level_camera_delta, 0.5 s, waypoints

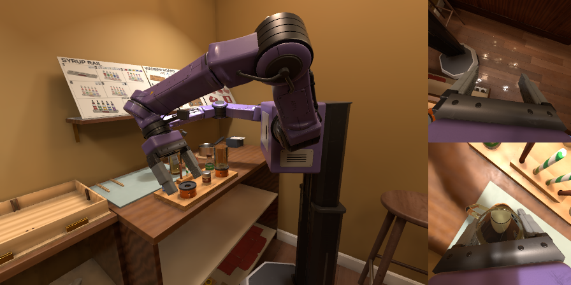R -226 330 1014, 21 98 3, 15 0 -99, 76. L -80 193 429, 48 83 -28, -51 0 -86, 88. Base. Camera 428, -1 23 97, 100 4 0

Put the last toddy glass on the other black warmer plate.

R493443456500429500487 L501500500 B500500500
